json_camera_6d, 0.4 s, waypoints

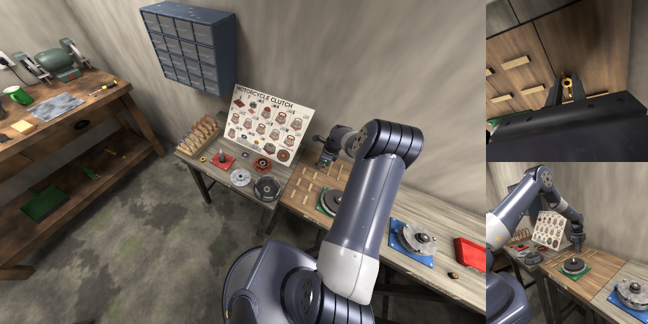R 402 17 849, 0 58 81, 53 -69 50, 20. Base. Camera 715, 0 -58 -81
{"arm": {"position": [0.402, 0.017, 0.849], "rotation": [-0.849, -0.431, 0.305, 0.528, -0.688, 0.498], "gripper": 0.020}, "base": [0.000, 0.000, 0.000]}

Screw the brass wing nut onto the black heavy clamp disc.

{"arm": {"position": [0.402, 0.007, 0.830], "rotation": [-0.844, -0.440, 0.306, 0.536, -0.688, 0.490], "gripper": 0.010}, "base": [0.000, 0.000, 0.000]}
